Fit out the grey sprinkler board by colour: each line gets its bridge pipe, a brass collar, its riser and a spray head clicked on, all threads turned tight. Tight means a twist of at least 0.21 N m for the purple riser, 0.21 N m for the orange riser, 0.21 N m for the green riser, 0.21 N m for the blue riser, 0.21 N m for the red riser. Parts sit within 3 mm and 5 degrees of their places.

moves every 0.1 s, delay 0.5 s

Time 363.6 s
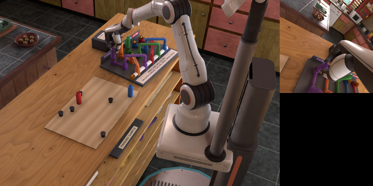C541 R476774668500600500426500567015t523541676i522591678m510564599r486559588l470557580e550658573

Rt498500501m499500503r500498505l500498504
Rm499500503r500498505
Rt499503500i500495500m499499505l501499503
Rt500506500
Ri500494500m500499503
Rt500504500i500499500
Rt501512497i502486496m500500499r500500499l500500499
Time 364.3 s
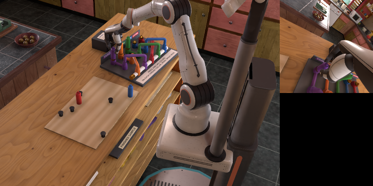C541 R476774668500600500426500568017t522540677i522593678m509563601r486558592l469556583e550658573

Rt503528490i505470489m500500495r500500496l500500497
Rt505542482i508457480l501500496
Rt504543481i508457479m500500495r500500496l501501496
R501499499500502501500t505544481i509456479m500500496r500500496l501501496
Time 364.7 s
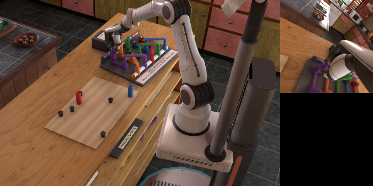C541 R476774668500600500426500568011t521544677i522589679m509562605r486557594l470556584e550658573

R500499499500509500500i508456479m500500496r500500496
R500499499500514500500t505543481m500500496r500501496l500501497
R500499499500514500500m500500496r500501496l500501497
R500499499501514500500m500500496r500501496l500501497
R500499499501514500500t509543481m500500496r499501496l500501497
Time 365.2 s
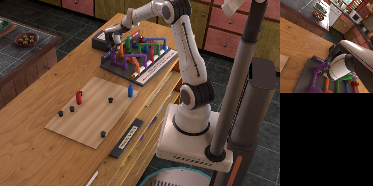C541 R476774668500600500427500568008t522546676i522587678m509562600r486557589l470556580e550658572

R500499499500514500500m500500496
R501498499500515499500
R501498499500516499500t514543481m500501497r500502499l500501499
R501498500500517499500
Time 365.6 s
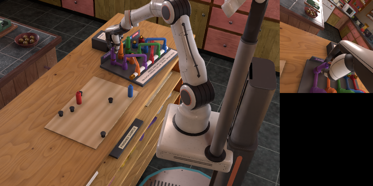C541 R476774668499600500441500580008t518546676i523587678m509563595r486558584l470558576e548657570

R501498500500517499500t517543481m500501499r500502499
R502498499501517500500
R502498499501517500500t519544481i506458480
R502498499500514499500
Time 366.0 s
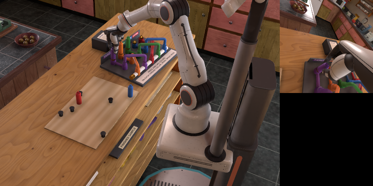C541 R476774668499600500459500591007t513546676i524586678m509563590r486559581l469559573e546656568

R501498499500496500500t522544481
hold
Rt523545480i506459480
hold
